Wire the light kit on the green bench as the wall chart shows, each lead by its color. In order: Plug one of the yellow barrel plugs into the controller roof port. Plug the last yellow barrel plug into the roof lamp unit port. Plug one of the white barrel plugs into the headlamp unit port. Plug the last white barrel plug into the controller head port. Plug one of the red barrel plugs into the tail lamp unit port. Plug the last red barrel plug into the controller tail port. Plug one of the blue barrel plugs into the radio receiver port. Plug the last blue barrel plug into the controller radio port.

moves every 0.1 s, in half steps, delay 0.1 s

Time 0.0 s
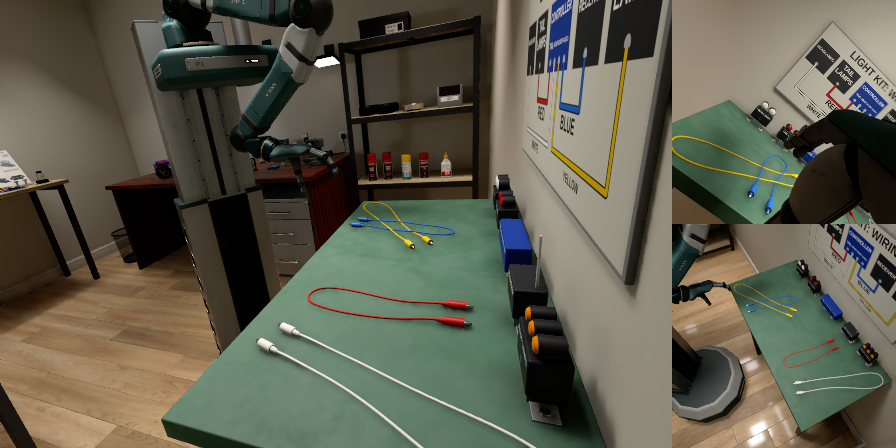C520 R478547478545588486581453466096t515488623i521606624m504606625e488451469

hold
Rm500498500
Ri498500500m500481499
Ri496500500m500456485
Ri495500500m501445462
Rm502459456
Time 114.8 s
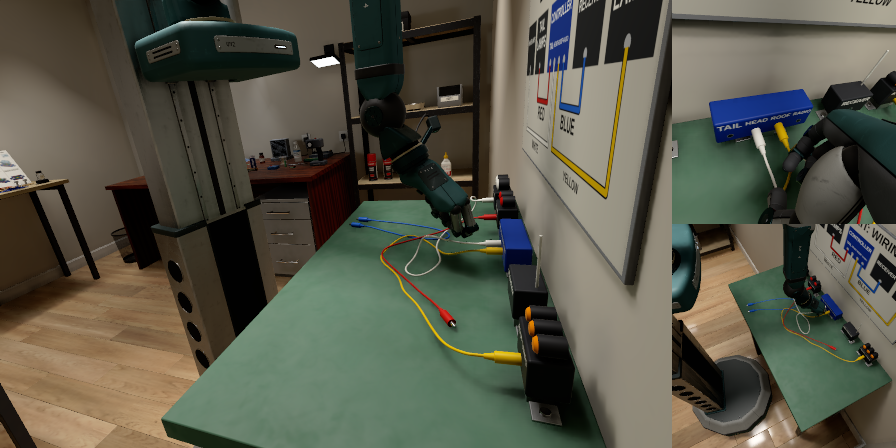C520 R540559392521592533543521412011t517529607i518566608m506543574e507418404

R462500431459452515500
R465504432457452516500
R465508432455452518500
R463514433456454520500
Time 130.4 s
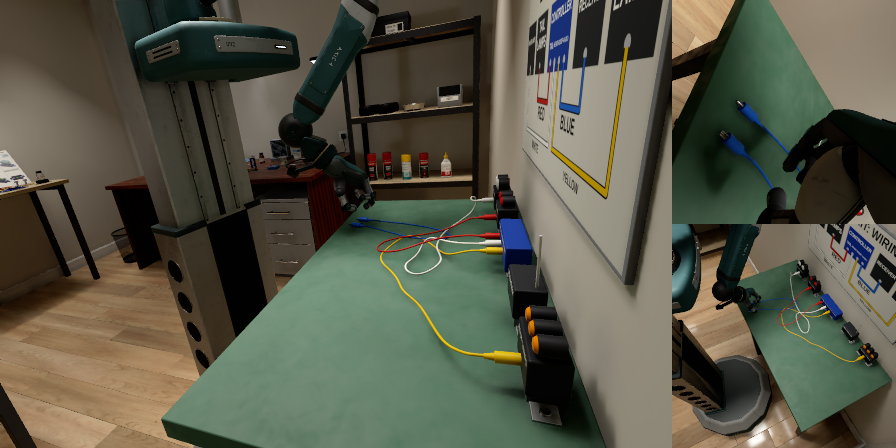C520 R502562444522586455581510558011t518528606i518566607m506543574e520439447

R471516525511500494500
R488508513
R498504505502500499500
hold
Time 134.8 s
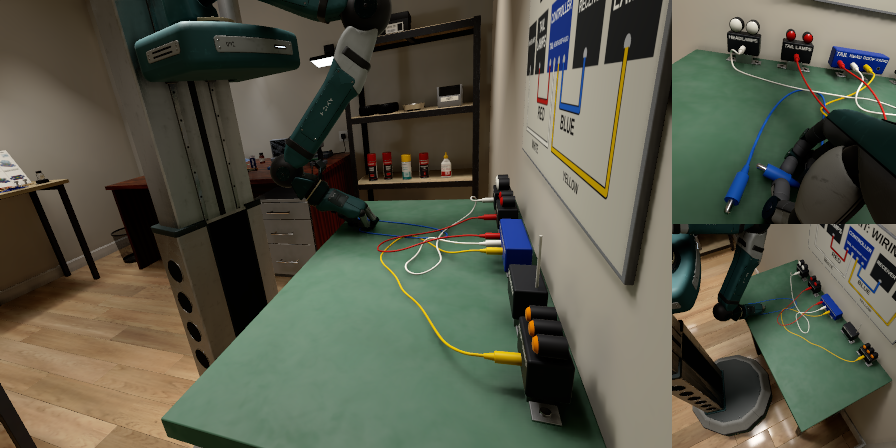C520 R505575451533585540577500436000t519537605i519557606m507543568e516461441

hold
R500498500m500500497
R500490500
R500474494500502500500t501516490i503486491m500501498
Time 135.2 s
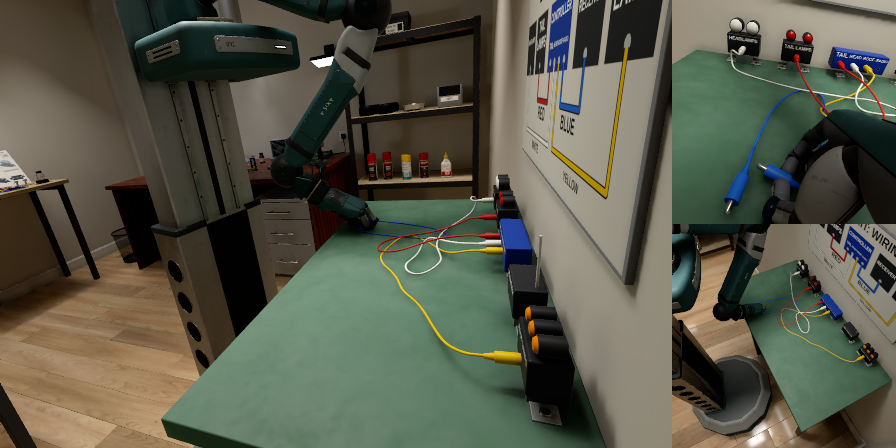C520 R505575451533586540577500436000t518537605i519557606m507544564e516460441

R498458482501508502500t500512493i502489494m500501498
R494456460504522505500t500508496i501493497
R488468430510536509500t500507496m500501499
R485478412510546511500
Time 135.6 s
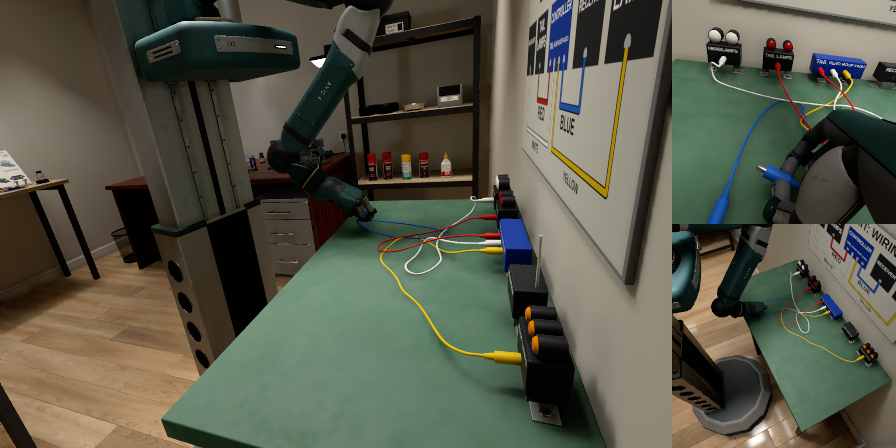C520 R504567444535586538569504428000t518537606i519558607m507545562e517454435

R485482404513550512500t501509495
R484482402513550512500t501511494i502491495
R485482399514550510500t501513492i502489493m500500501
R492482395514548510500t502515491i503487492
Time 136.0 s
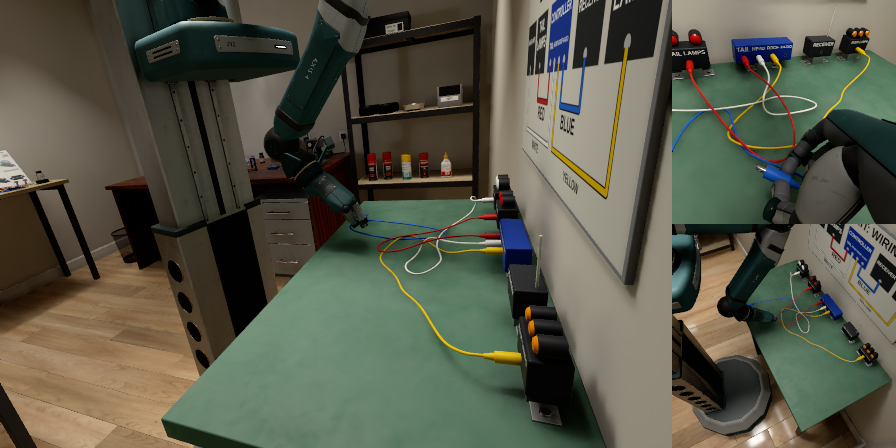C520 R501563424541585533538517409000t518537606i519557607m507545562e512444412

R501486391517546511500t502516490i503485491
R513490389516542509500t502518489i504484490
R528494390516536509500
R540498392516528509500t502519488i504483489
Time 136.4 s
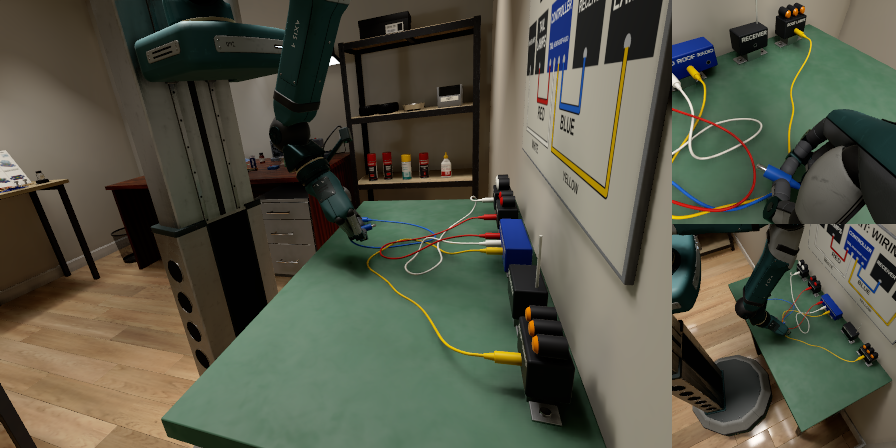C520 R503560402546584529505530405000t518537605i519557607m507545563e501429394

R548502396516524509500
R551504399516522509500
R553504400516520509500
R553504398516520509500
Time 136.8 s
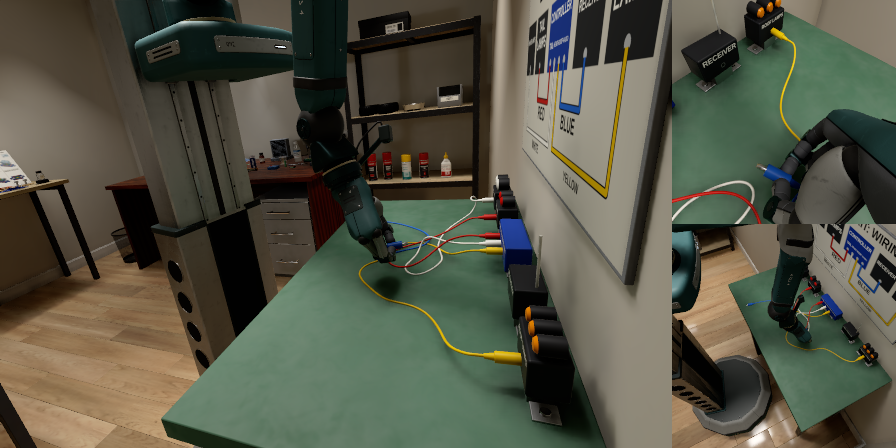C520 R514561380546583531486542410000t518538605i519557607m507545563e495419388

R553504400515520507500
R554506406513516508500
R553512417511512507500
R549518440508508504500
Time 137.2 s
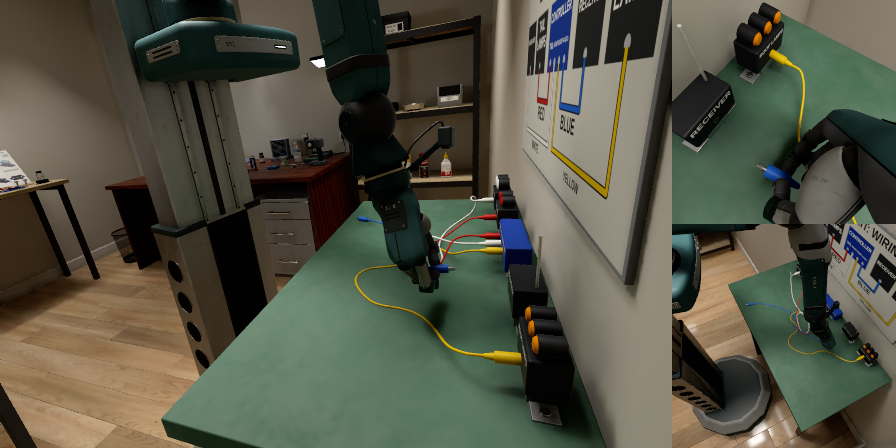C520 R527562360546582535472550418000t518538605i519557607m507545563e492420385

R542524464503502501500
R534522482500498500500
R522514490500498500500
R511508494500498500500t501517490i503484491
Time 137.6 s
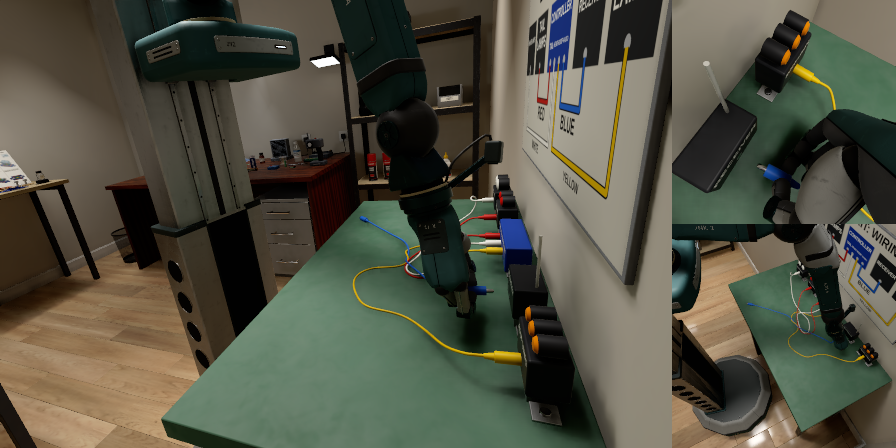C520 R535567353545582536470552420000t518538605i519557607m507545563e493429385

Rt501513492i503488493m500500499
Rt500509495i502491495
Rt501508496i502492496
hold
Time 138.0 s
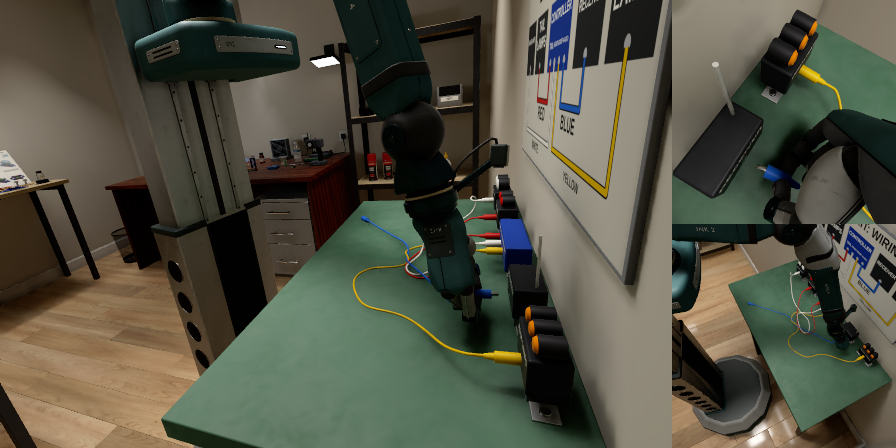C520 R536568353545582536470552420000t517537606i519558607m507545562e493430385

R502500499
R504500499499502498500
R506500500499506498500
R509500501501510496500
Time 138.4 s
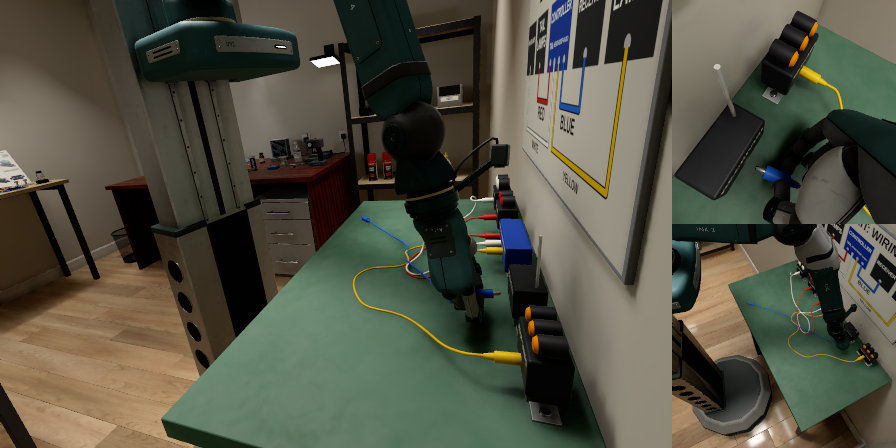C520 R537568352546582536470552420000t518537606i520558607m507545562e493430386

R513500502501510496500
R513500500501506497500
R511498496
R511498494
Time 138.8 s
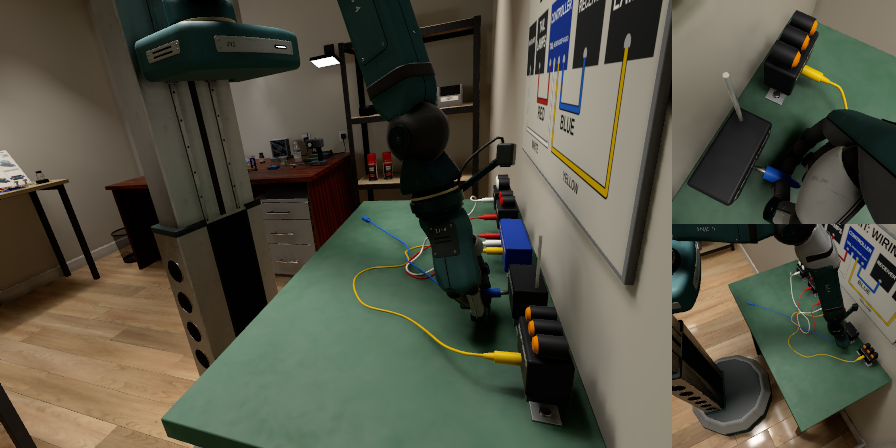C520 R539567352549580533466553422000t518537606i520558607m507545562e494431386

R511500496t501509495m500500501
R511498496t502511494i501490495
R509498497t502513492i501488493
Rt502515492i502486492
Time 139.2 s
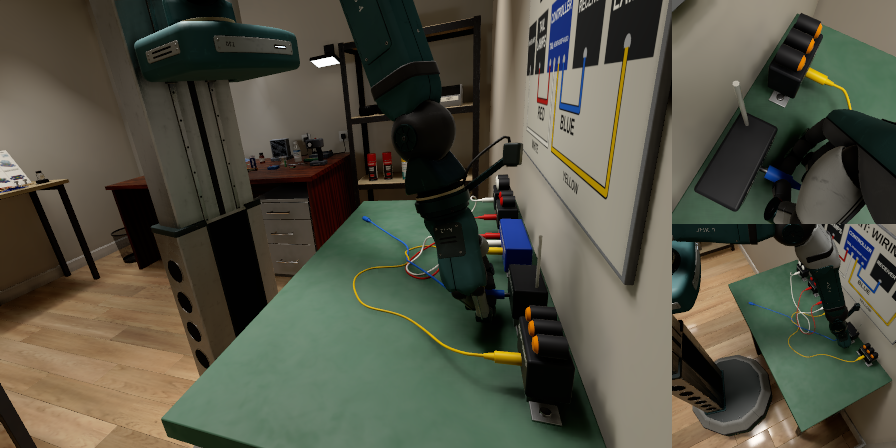C520 R540567352549580534466553422000t517537606i519558607m507545563e495432387

Rt503516490i503484490
R506500498t504518489i504483489
hold
hold
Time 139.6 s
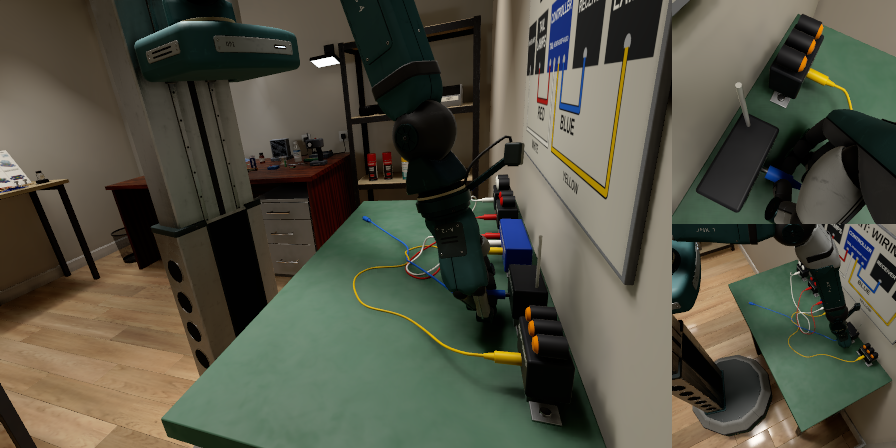C520 R541567352549580534466553422000t517538605i519558607m507545563e495432387

R509500497499502498500
R513500495499502496500
R519500493497502497500
R522498490497500497500
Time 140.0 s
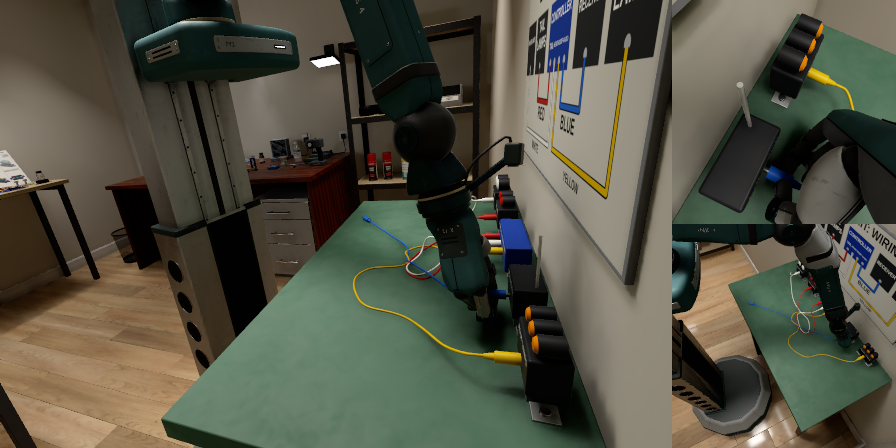C520 R541568352551580533466553423000t516538605i518558607m507545563e495432387

R522498490
hold
R514498493
hold
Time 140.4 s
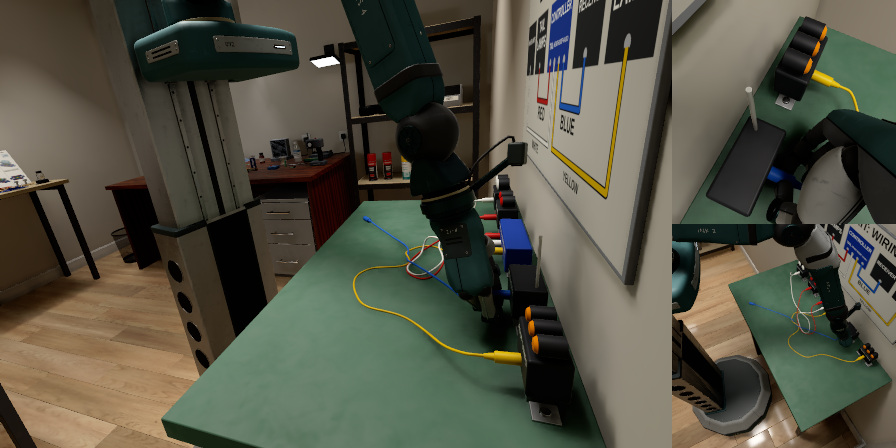C520 R543568351552579532466553422000t515538605i518558607m507545563e495433387

hold
R508498497t504514492i503486492
R502498499t502506497i501494497
R502500499t500499500i500501500
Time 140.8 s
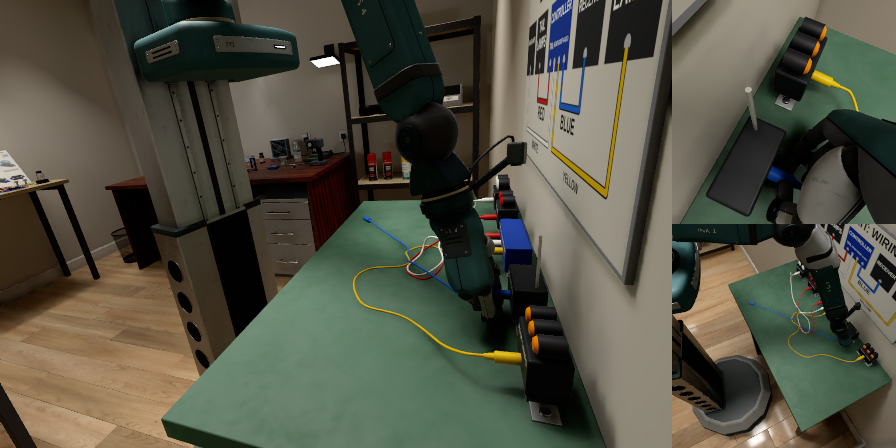C520 R543567351552579532466553422000t516538605i518558607m507545563e495433387

Rt500497500i500503500
Rt500495500i500504500
Rt501493502i499505500m500499505
Rt501494502i499505500m500498507
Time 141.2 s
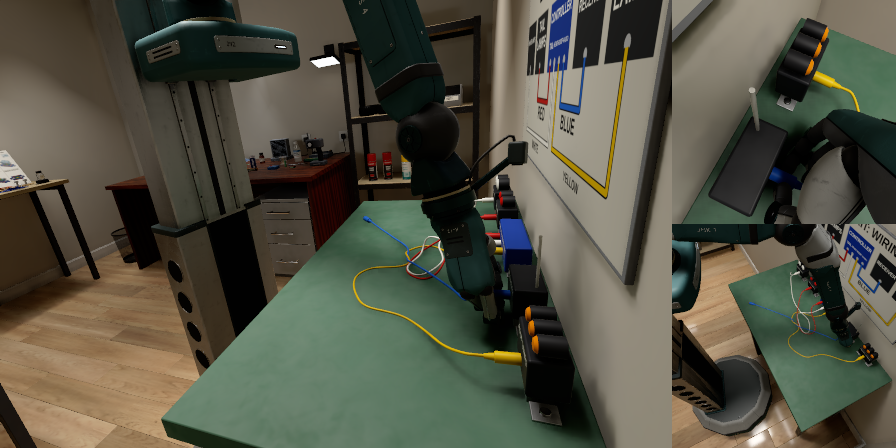C520 R543567351552579532467553422004t515534605i518562607m507545563e495433387

R498498501t501496501i499503501m500498508
R495494498500502500500t501499500m500500506
R492488494m500500504
R479476495t501500500i500499500
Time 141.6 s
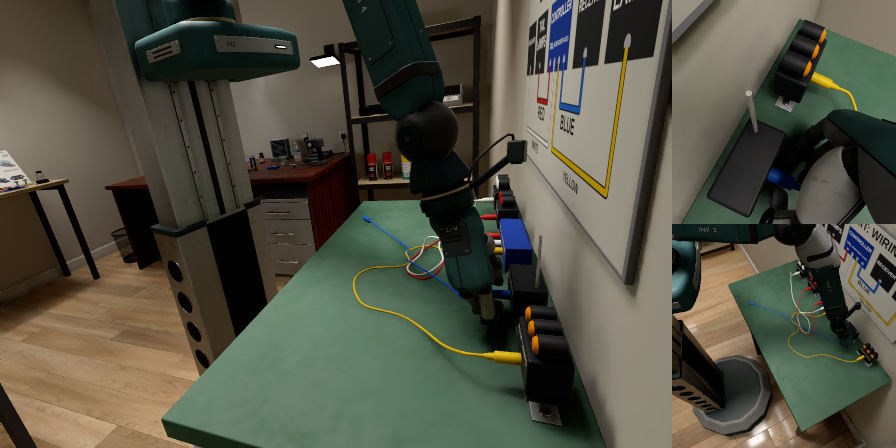C520 R543567350552579531466553422010t517529606i517566608m507543572e495432387

R466464500496496501500m500500502
R450462520492484501500
R440466545485472501500
R450482575484464502500
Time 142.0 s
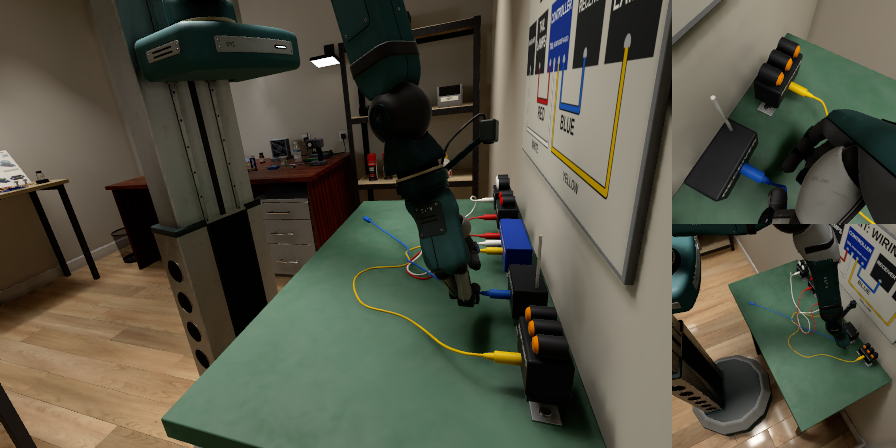C520 R534560353549581531472549417010t517529606i517565608m507543574e493423385

R466498595486462503500
R473506608486460503500
R475504607486458503500
R475504609486456503500
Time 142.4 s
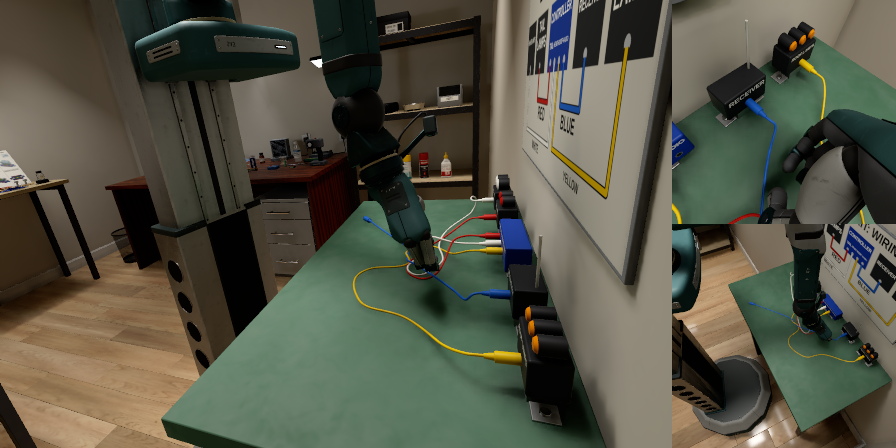C520 R525559373538586534497538408010t517529606i517565608m507543574e495416389

R476502611486456503500
R476502611485454501500
R476500611484452502500
R476500611484450502500
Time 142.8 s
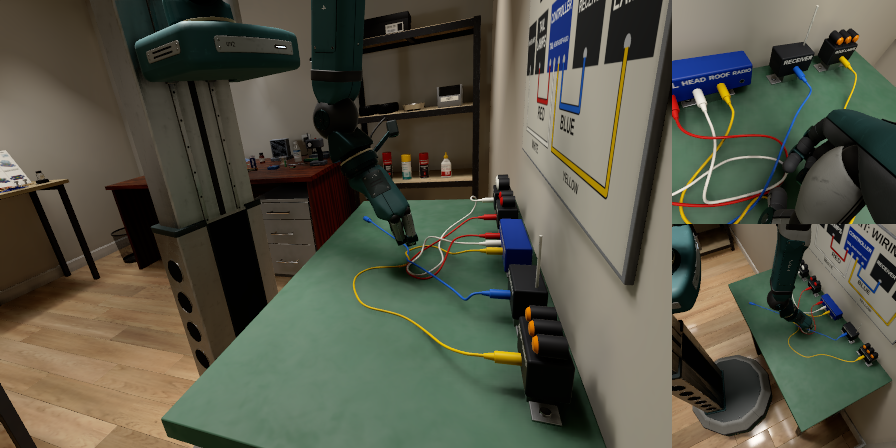C520 R518559396525591534528527408010t517529606i517565608m507543574e501417396

R477500613484448502500
R477502613483446500500
R475502613482444498500
R475506613482442498500
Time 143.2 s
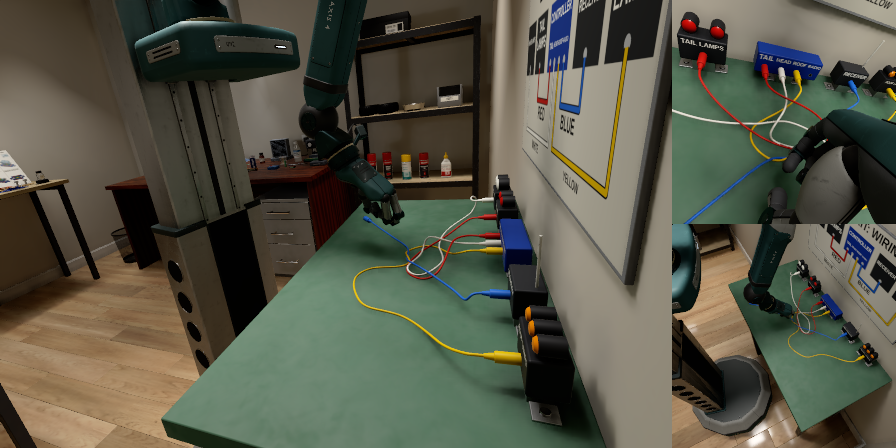C520 R512559418511595529562516423010t517529606i517565608m507543574e510421408

R475510615484438497500
R477514613483436495500
R477518608483436495500
R478520599485440495500
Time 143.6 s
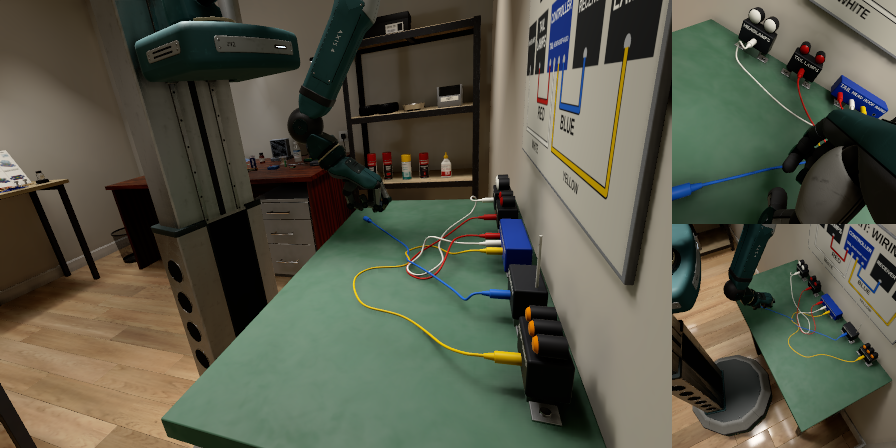C520 R506562441502598518591506458010t517529606i517565608m507543574e519430429

R481518588487446494500
R485514565492462494500
R491508541497476497500
R497504520499488498500
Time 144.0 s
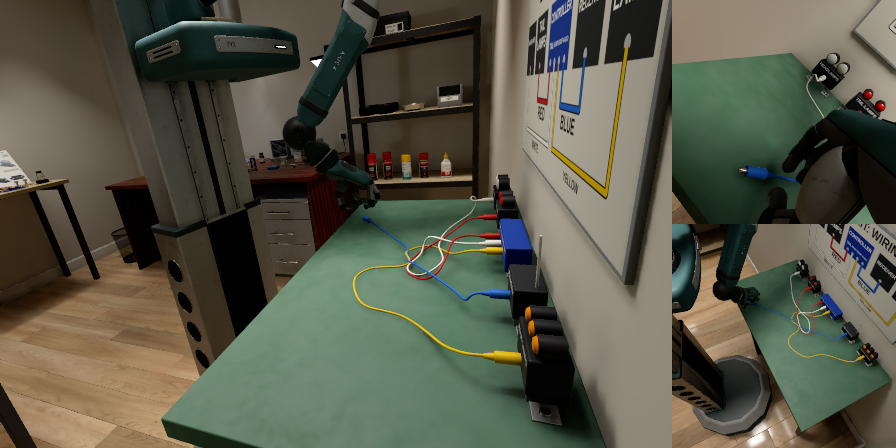C520 R502565456501600510600500491010t517529606i517565608m507543574e521438451

R498500507500496500500
R499500503
hold
hold
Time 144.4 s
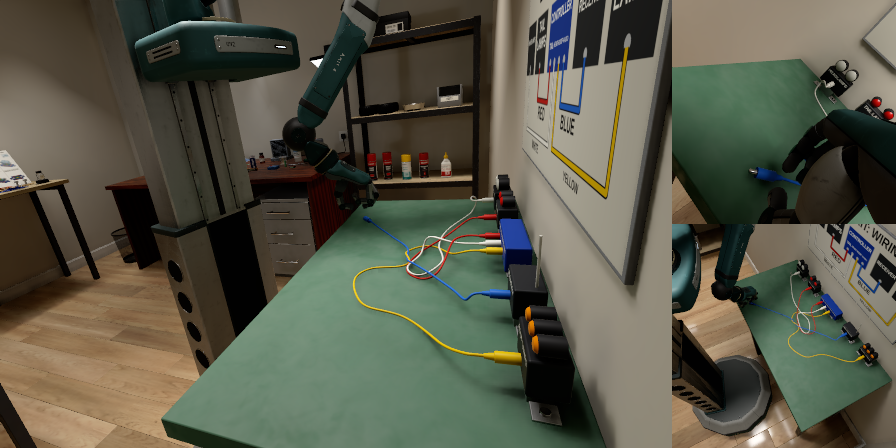C520 R502565458500600509600500495010t517529606i517565608m507543574e520438454

hold
R506506500
R515514501
R525524504502502499500
R529534504
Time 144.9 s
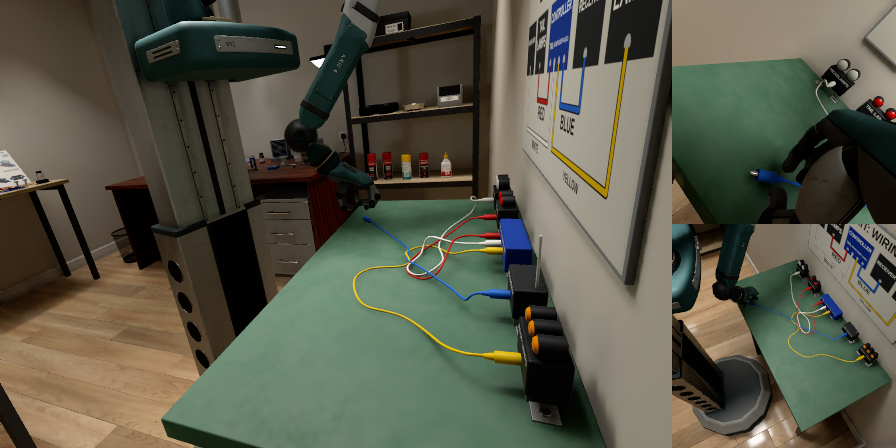C520 R504567458500600509600500495010t517529606i517565608m507543574e520439454

R522536503502502499500
R511532500
R502522499t501503499i501497499m500500499
R500514500t500501500i500499500m499500500
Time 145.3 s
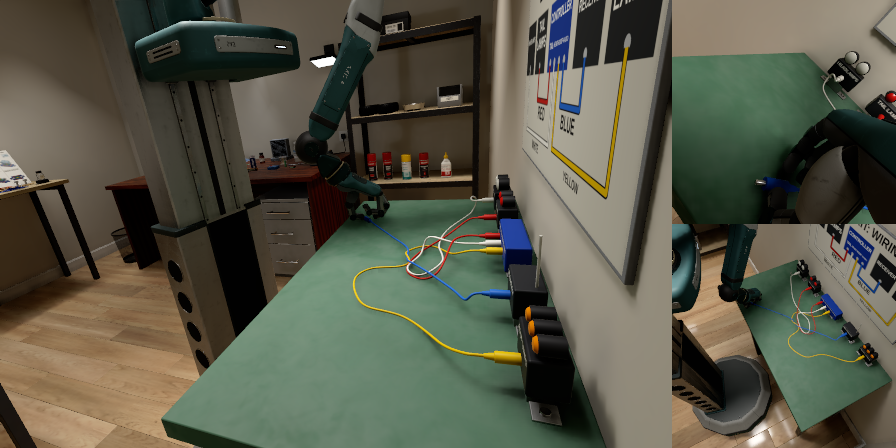C520 R508574459501599511600500493010t517529606i517565608m507543574e520444454

R500506500504506501500t501504498i501496498m500500499
R502504499508512499500t501507498i501493498m500500497
R502504499514520497500t501508497i501492497
R504504499522530496500t500505499i500496499m500500497
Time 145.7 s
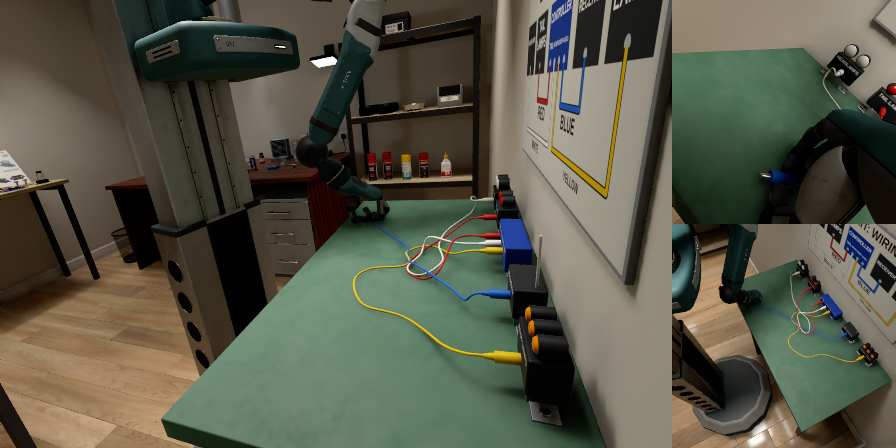C520 R508576459502599514599500489004t518533605i518561606m506543573e519446454

R505502496529538492500t500501501i500499501m500500497
R505502496532540489500t500500501i500500501m500500497
R505504496532538489500t500499501i500501501m500500497
R505504496528532488500t500499501
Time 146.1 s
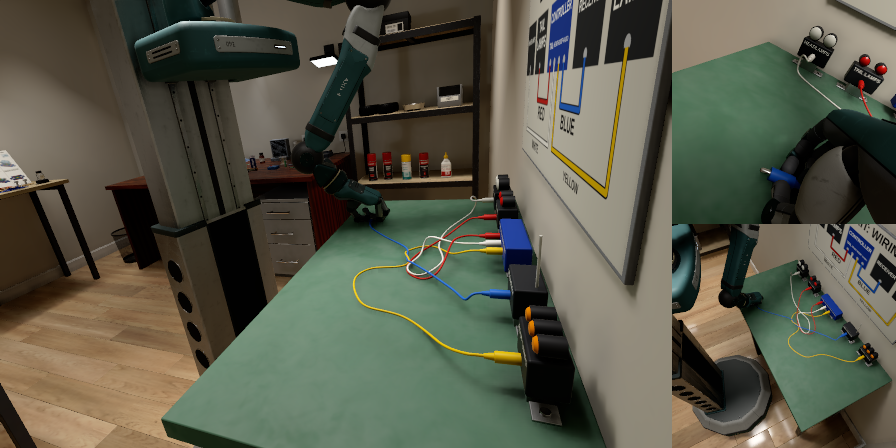C520 R509575459512594531593499464001t518535605i519559606m507543569e519450452

R503504497522524490500t500498501i500502501m500501499
R503504497514514493500t500500501i499500500m500500501
R501504497507508495500t501507497i501494497
Rt501514494i502488494m499500500
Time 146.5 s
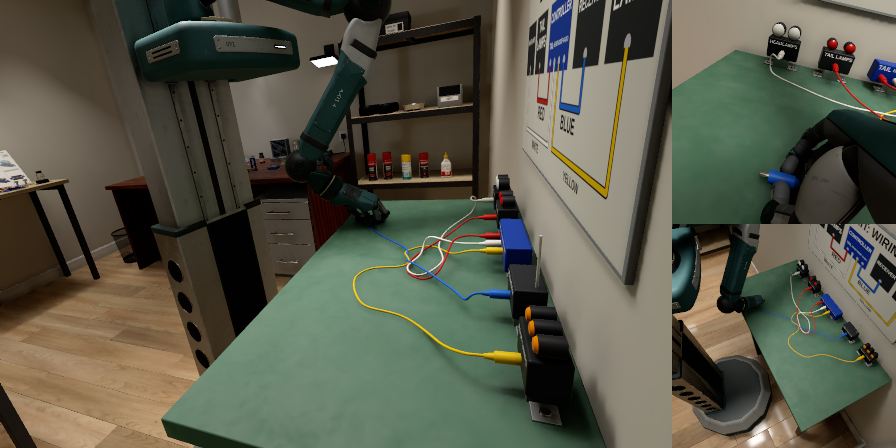C520 R511575459525587542586500448002t518534605i519559606m507544567e517456451

R502504499500500500500t502517490i503485491m500501498
Rt501516491i503486492m500500497
R500502500t501518490i503484491m500500497
Rm500501497
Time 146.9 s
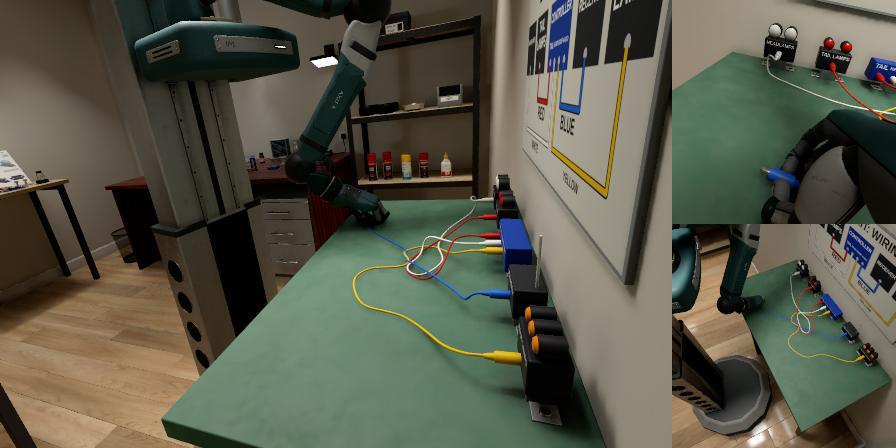C520 R511575459526587543585500447000t519536605i519558606m506544566e517456451

hold
hold
R500496500503502503500
R502486499506506506500
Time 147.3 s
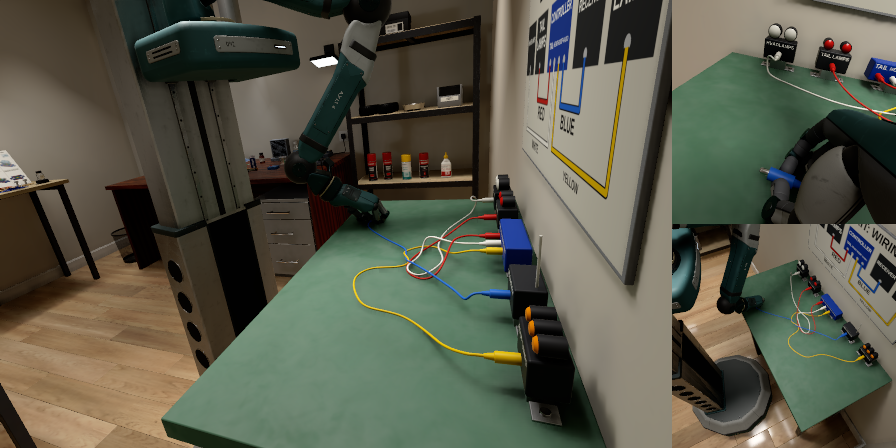C520 R511575459527587542585500447000t519537605i519558606m506545563e517456451

R502468493510514511500t501516490i502485491m500500499
R505454483515522514500t501512493i502488493
R514450455515534514500t500508496i501492496m500501498
R525456427513542512500t500507496i499493496m500500499
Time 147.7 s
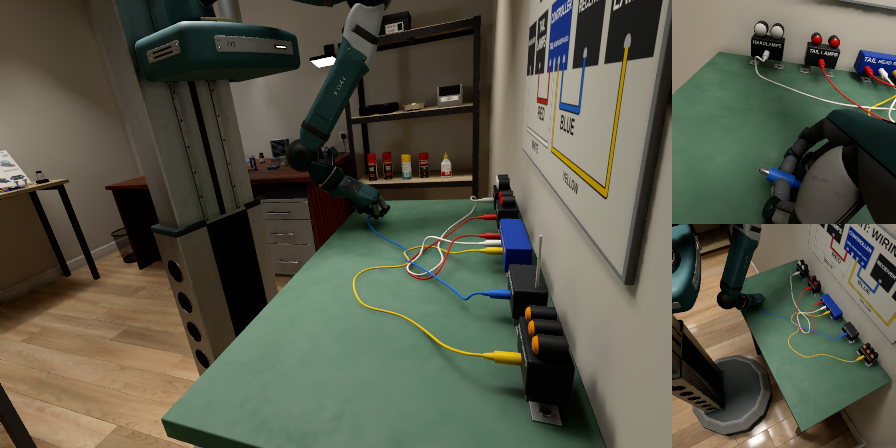C520 R511569458525585546579510439000t518537606i520558607m506545562e519448449

R530462411512544510500t500508495i499492496
R531468404512544509500t501510494i501490495m500500501
R531478402512544509500t501512493i502489494m500500501
R532488399512542509500t502514491i503487492
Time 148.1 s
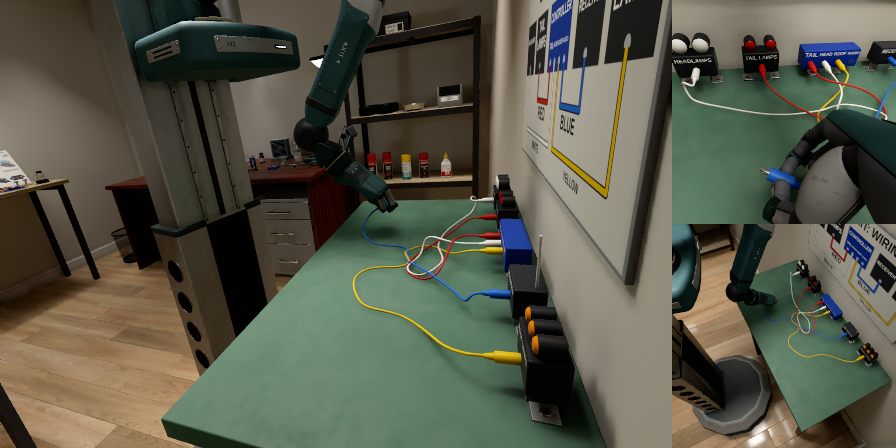C520 R518561440533583545554523419000t518537606i518558607m506545562e519433431

R533496397512542509500t502516490i503485491
R532498395513540506500t502517489i504484490
R531500396511538507500
R529500396511536507500t502519488i504483489
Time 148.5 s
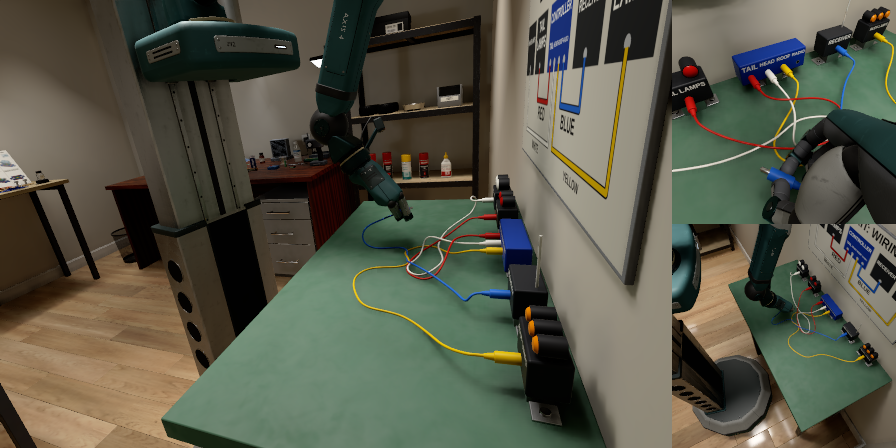C520 R525559419543580542526533409000t518537605i518558607m506545562e513424414

R531502396513536506500
R531506396513534506500
R531508396513532506500
R532512399513530506500
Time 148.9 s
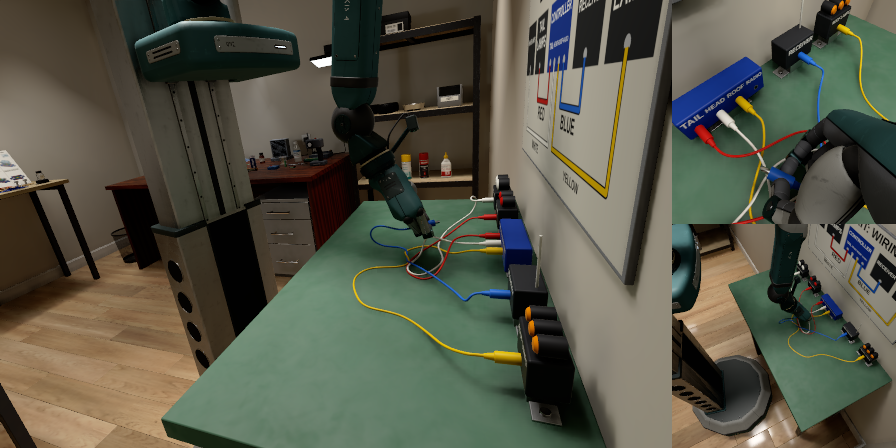C520 R533560398549579537500543410000t518537605i518558607m506545562e507420403

R535518413512528504500
R537522431513524506500
R534524454513518506500
R531522474510514505500
